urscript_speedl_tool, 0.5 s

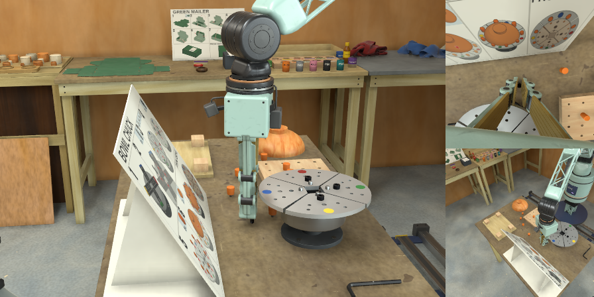R 48 467 963, 0 100 0, 16 0 99, 10. Base. Camera 507, 0 34 94, 100 1 0

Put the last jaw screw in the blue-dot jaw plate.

speedl(in_tool([0.001, 0.000, -0.104, 0.00, 0.00, -0.10]), a=5)
rq_move(254)
set_base([0.000, 0.000, 0.000])
